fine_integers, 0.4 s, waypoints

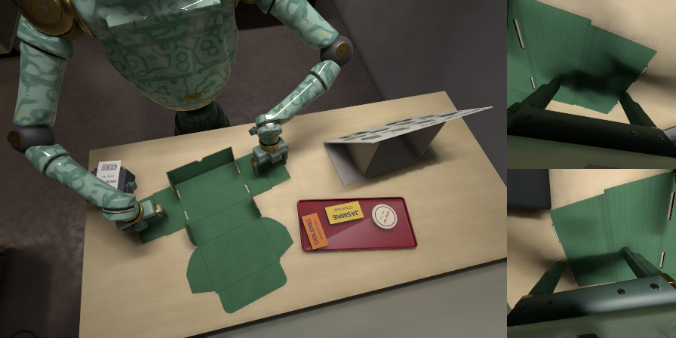R 466 -279 16, 1 -2 -100, -9 100 -2, 108. L 422 193 19, 29 0 -96, -12 99 -4, 110. Base. Camera 724 -5 853, -35 15 -92, 35 94 2
46562,-27931,1610,-1483,31339,-386,10839,42243,19304,1915,-1852,28425,-280,10998,0,0,0

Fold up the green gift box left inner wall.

46466,-27914,808,-1399,31351,-785,10904,42444,18511,4770,-2306,28468,-2777,10879,-4,-1,2
